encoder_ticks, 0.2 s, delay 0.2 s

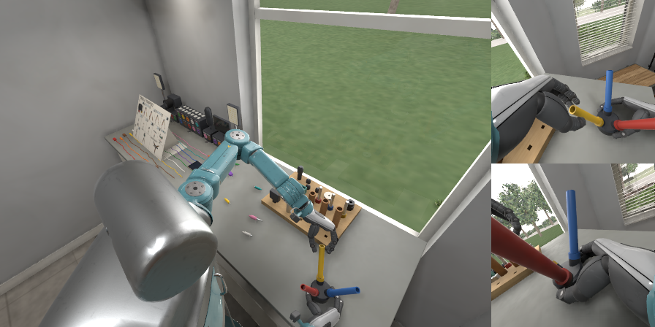R joints 57 15 -96 87 144 26 -11, 458 156 17, -3 93 -37, 100 3 0, 60, tips 15 9 124, 24 85 126, 7 84 125. L joints 87 80 -91 130 58 -44 77, 455 243 145, 0 -47 -88, -100 -9 4, 28, tips 15 -25 125, 24 -68 126, 7 -68 125. Torso joints 275. Base. Camera 286 -167 863, -11 75 -65, 99 9 -6
2693,2214,959,3033,3687,2348,1926,60,15,9,124,24,85,126,7,84,125,3043,2960,1016,3530,2711,1550,2922,28,15,-25,125,24,-68,126,7,-68,125,275,0,0,2048

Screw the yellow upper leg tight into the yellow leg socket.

2697,2215,957,3039,3692,2351,1924,46,16,28,122,23,76,125,6,74,124,3120,2783,1039,3498,2804,1107,3469,20,15,-31,125,24,-62,126,7,-63,125,273,0,0,2048
